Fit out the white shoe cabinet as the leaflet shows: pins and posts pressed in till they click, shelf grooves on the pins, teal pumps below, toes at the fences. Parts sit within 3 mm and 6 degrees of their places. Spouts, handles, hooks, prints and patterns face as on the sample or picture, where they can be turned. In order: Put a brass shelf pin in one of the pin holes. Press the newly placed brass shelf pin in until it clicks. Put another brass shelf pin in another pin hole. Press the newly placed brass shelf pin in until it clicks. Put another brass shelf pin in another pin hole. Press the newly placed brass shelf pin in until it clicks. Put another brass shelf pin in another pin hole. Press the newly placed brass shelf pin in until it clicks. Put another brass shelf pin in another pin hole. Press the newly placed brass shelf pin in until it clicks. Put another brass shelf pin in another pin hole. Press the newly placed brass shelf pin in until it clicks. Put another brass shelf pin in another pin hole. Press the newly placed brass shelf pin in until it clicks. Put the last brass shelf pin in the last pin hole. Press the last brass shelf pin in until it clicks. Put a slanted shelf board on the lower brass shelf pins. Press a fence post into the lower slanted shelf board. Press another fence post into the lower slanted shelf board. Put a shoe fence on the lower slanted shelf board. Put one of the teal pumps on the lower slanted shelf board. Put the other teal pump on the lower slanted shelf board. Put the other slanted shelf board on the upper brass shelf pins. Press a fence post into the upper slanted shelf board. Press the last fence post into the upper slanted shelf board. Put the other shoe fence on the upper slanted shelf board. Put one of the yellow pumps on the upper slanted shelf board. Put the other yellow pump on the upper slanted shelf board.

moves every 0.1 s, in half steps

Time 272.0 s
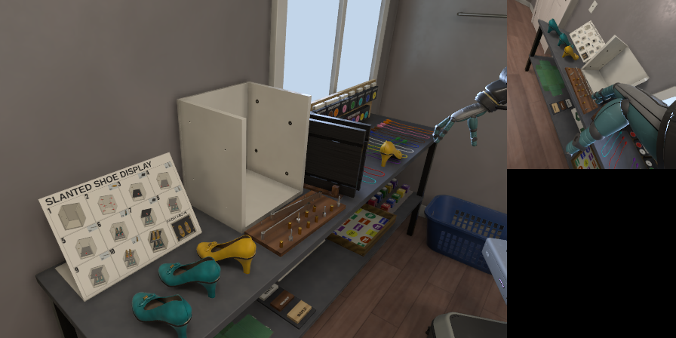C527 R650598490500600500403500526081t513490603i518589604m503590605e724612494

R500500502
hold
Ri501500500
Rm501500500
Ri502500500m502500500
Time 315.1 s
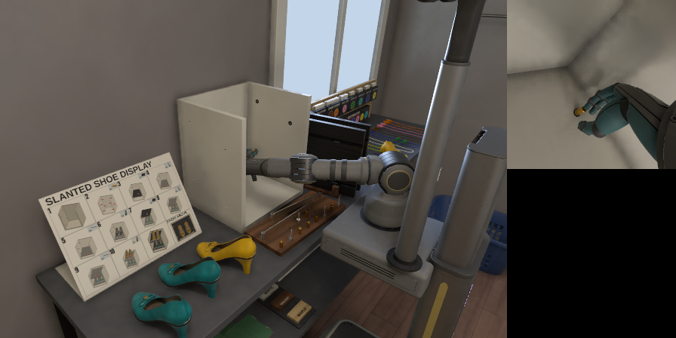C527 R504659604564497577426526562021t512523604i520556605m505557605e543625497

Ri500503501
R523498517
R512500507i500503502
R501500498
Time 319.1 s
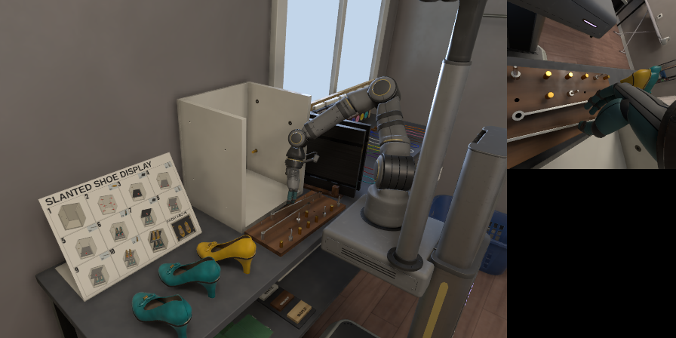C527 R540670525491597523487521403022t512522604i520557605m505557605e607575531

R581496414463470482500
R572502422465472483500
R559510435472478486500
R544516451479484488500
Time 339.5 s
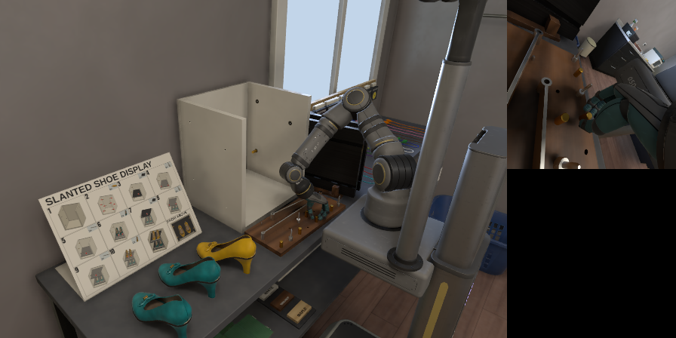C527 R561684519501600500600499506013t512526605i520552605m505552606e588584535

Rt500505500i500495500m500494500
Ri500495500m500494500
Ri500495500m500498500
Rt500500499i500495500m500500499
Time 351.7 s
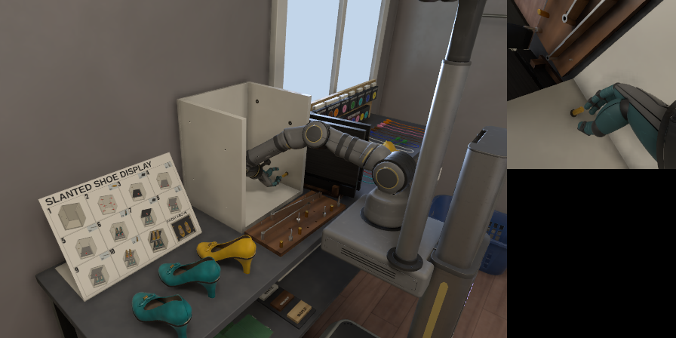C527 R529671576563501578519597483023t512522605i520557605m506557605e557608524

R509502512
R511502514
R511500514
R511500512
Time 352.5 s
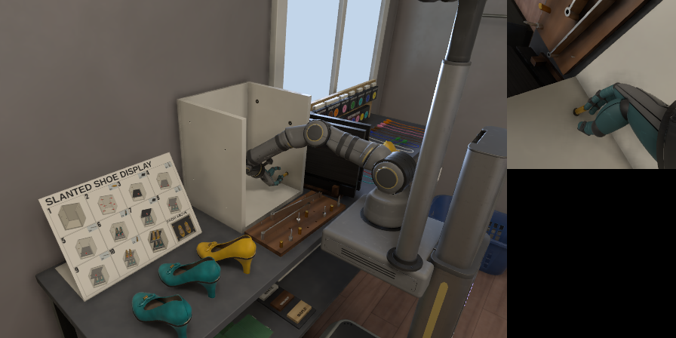C527 R531672578563502578519597482022t512522605i520556605m506557605e558607525

R515496519
R517496519
R514498517i500504502
R514498517i501505502
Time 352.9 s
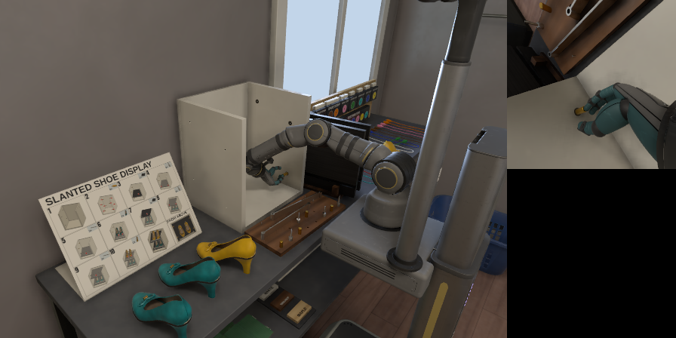C527 R532671579563502577519597482021t512522605i520553604m506557605e559607525

hold
Ri501506502
Ri501507502
Ri500508503
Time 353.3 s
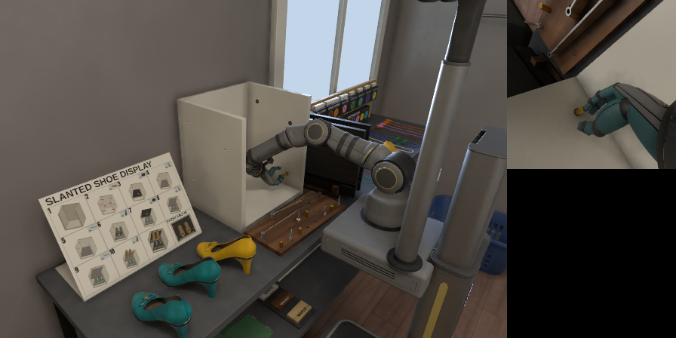C527 R532672579563502577519597482021t512522605i520553604m506557605e559607525

R512498516
R506496509i500509503
R498496500i501509502
R492496492i501509501
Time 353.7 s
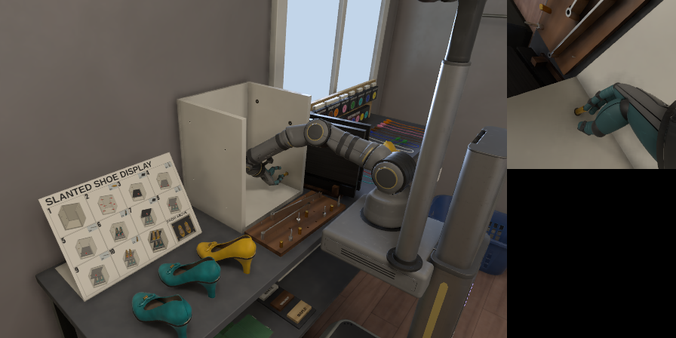C527 R532671579563502577519597482022t512522605i520555606m506557605e558607525

R486498485i501509501
R479500472498498500500
R472502459495498503500i500498499
R473506445485496508500i500494499
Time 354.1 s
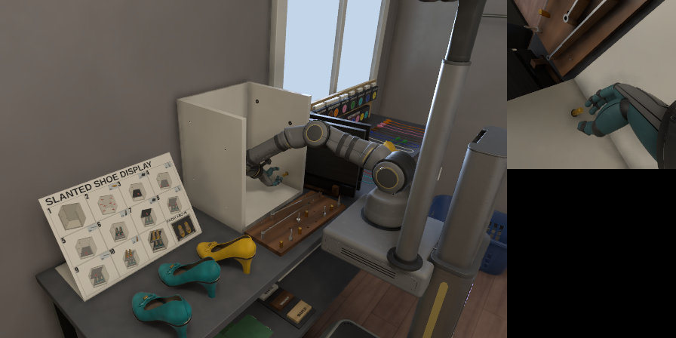C527 R529671575563502578519596482026t512522605i520563607m506557605e557607524

R474510434475496514500
R478514423465494518500
R483516418458494522500
R484512415454492523500i499499500
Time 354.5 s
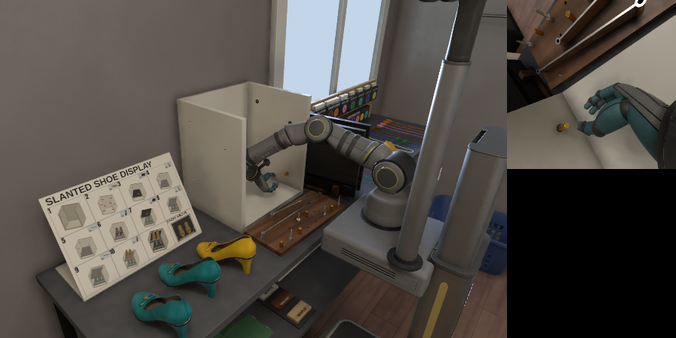C527 R525674564560519578512594467023t512522605i521557606m506557605e558602523

R485508417453492525500
R485502417453490525500
R485498419453490525500
R487492417453488525500
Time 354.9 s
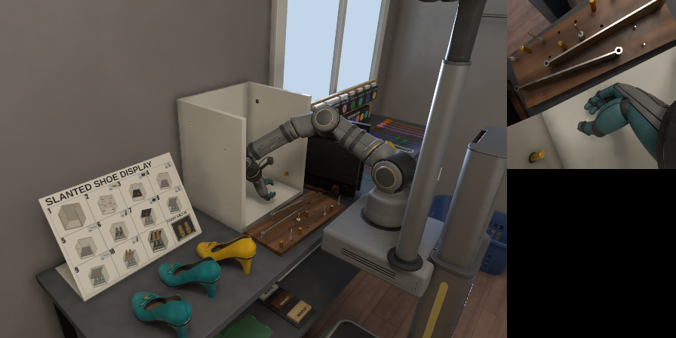C527 R522676551551546572502584445023t512522605i520557606m506557605e563596526

R488488412453488525500
R490486404454486525500
R494486395454486525500e546472520
R500486385454486525500
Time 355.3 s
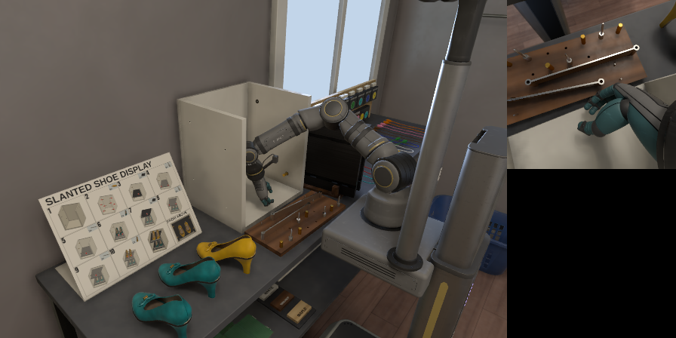C527 R520675536539569562497568427023t512522605i520557606m506557605e570590528

R506486377453486525500
R512486374453486525500
R515488371452486523500
R518486375452484522500
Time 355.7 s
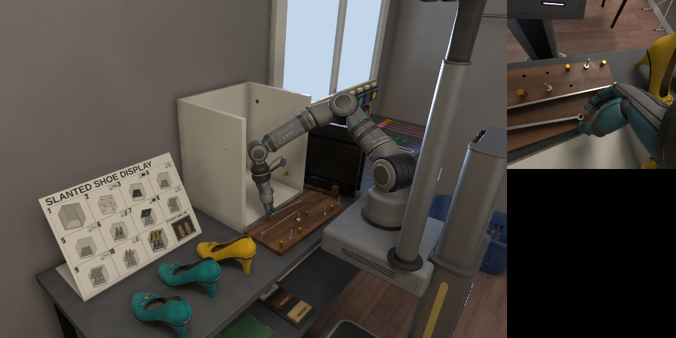C527 R521674516524586545496547412023t512522605i520557606m506557605e577587531

R521484380452484522500
R525482385452484522500
R527482393452484522500
R525486404455486519500e538540540
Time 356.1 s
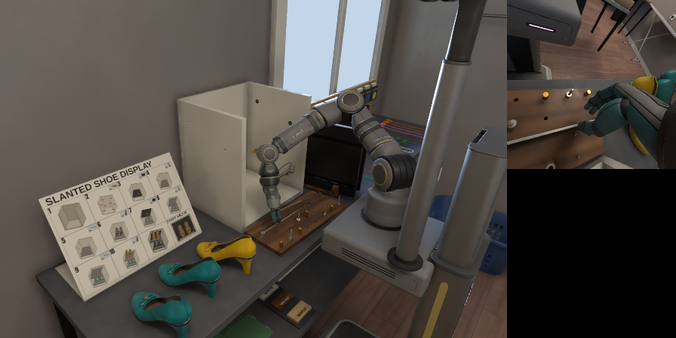C527 R524672497511597523500523403023t512522605i520557606m506557605e583588535

R524490416459488518500e535560545
R520500434466490514500e526562539
R513508452474492510500
R509518469483494506500
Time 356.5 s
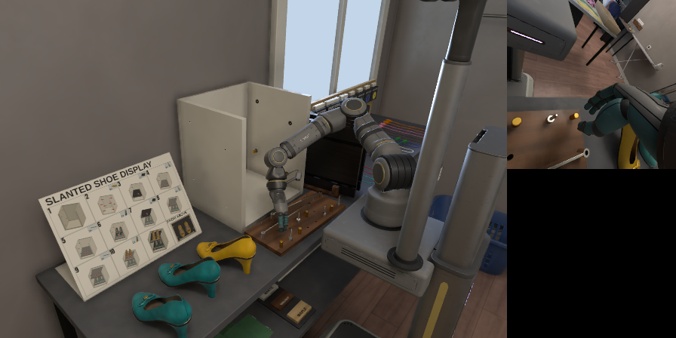C527 R527671485502600504505504400023t512522605i520557606m506557605e588596541

R504524483
R503520493
R501514498498500500500
hold
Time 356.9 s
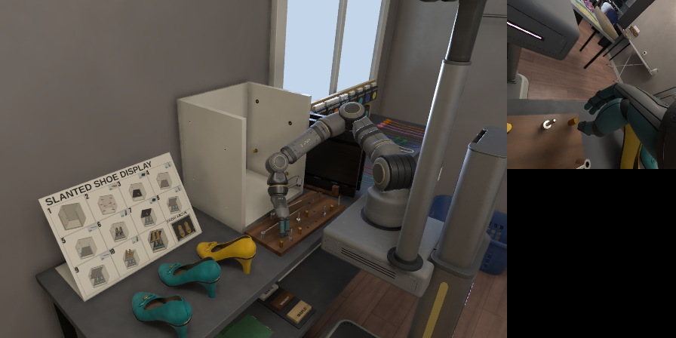C527 R527674483500600500506500400023t512522605i520557606m506557605e587599542

hold
hold
hold
R500508502
R500518502
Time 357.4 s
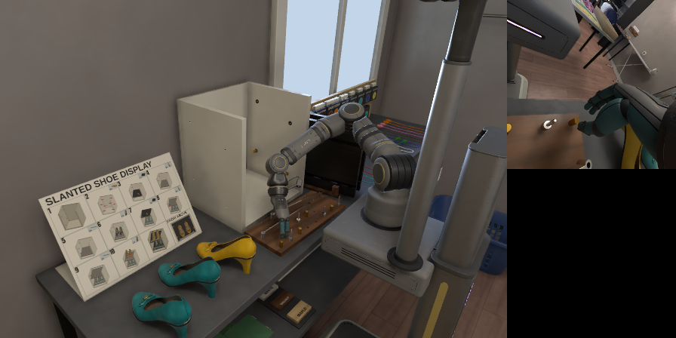C527 R527675482500600500506500400023t512522605i520557606m506557605e587599542

R500532502
R500538502
R500538502
R500534500
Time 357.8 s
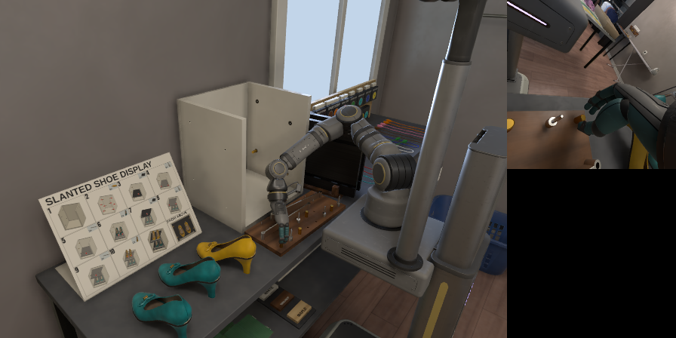C527 R527681483500600500506500400023t512522605i520557606m506557605e586602543

R502528500
R500522500
R500514502
hold
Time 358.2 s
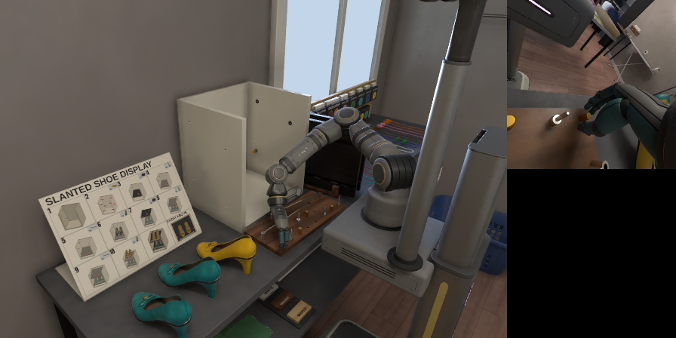C527 R527684483500600500506500400023t512522605i520557606m506557605e584604543

hold
Rt501504500i500496500m500497500
Rt501506500i500493500m500495500
Rt500506500m500495500
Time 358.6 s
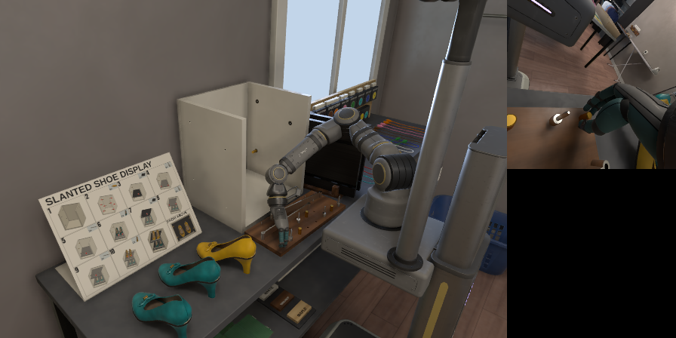C527 R527684483500600500506500400015t513526605i520552606m506553605e584604543

Rt500506500i500493500m500495500
Rt500506500i500493500m500495500
Rt500506500i500493500m500494500
Rt500502499i500496499m500498500
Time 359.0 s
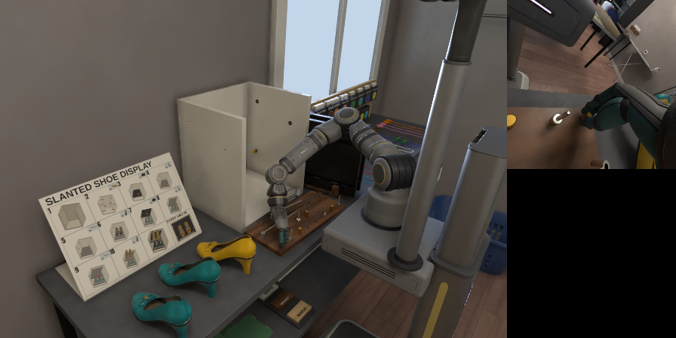C527 R527684483500600500506500400006t513529606i520546607m506549606e584604543

Rt500506497i499496498m499498498
Rt501511496i499496498m499496497
Rt501513496i499495498m499495497
hold
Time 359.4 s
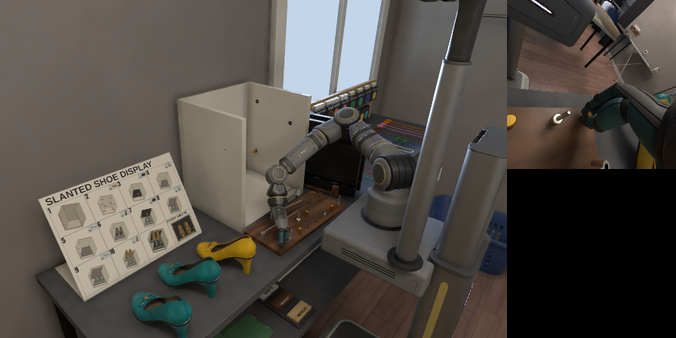C527 R527684483500600500506500400003t513531604i520545606m505549605e584604543

Rt501510497
hold
hold
R500488500
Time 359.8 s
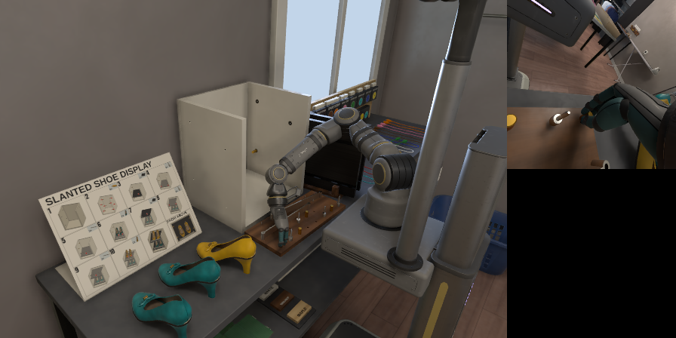C527 R527684483500600500506500400002t513532604i520544605m505549605e584604543

R500478500
R500462502500498502500
R497452505503496503500
R491446514510488508500
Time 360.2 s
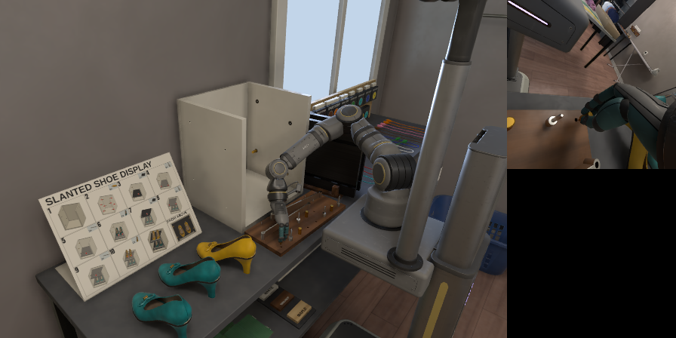C527 R527679483499600501507501400002t513532604i520544605m505549605e586601542

R482446521517480510500
R474450531524472515500
R469454536529466518500
R468456540532464521500
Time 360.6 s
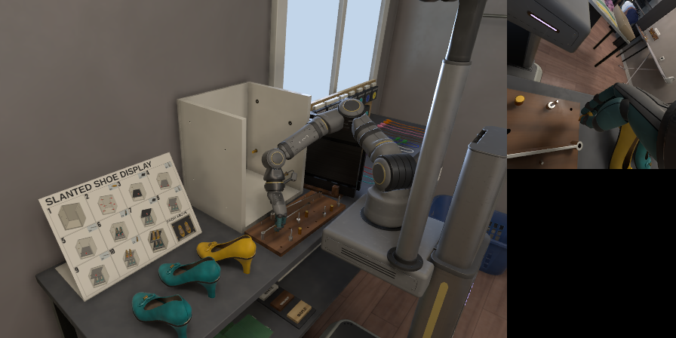C527 R523671488490599512521514403002t513532604i520544605m505549605e585595540

R466460541534462521500
R467462543534462521500
R467464543534462521500
R467464543534462523500
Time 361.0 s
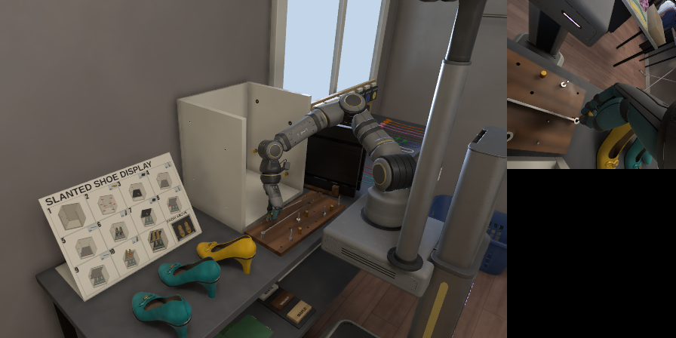C527 R517665495475593526537534414002t513532604i520544605m505549605e584590537

R469464544534462523500
R469464544534462523500e505474487
R469464544534462521500t499509497m500494497
R470464546534462521500
